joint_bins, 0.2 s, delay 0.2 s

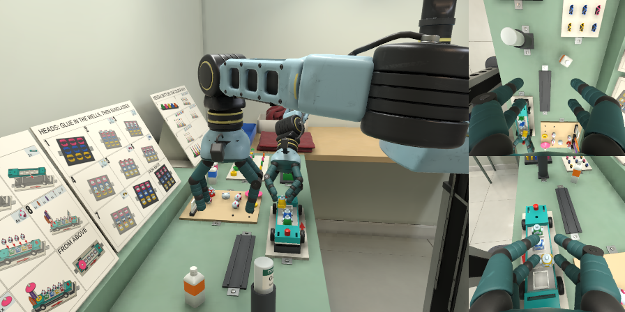R joints 96 57 -125 127 -79 19 -124, 361 -40 94, 7 74 -67, 100 -9 0, 20, tips 19 -18 131, 19 18 131, -19 19 132, -19 -19 132. L joints 103 61 -98 109 -83 91 48, 453 258 202, 0 0 -100, 100 2 0, 69, tips 19 43 131, 19 -43 131, -19 -43 131, -19 43 131. Torso joints 672. Base. Camera 345 814 450, 16 -95 -28, -99 -16 -1

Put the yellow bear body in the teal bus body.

128 127 128 128 128 129 127 46 128 128 128 128 128 128 128 127 128 128 128 128 128 128 128 128 128 128 128 159 128 128 128 128 128 128 128 128 128 128 128 128 128 128 128 128
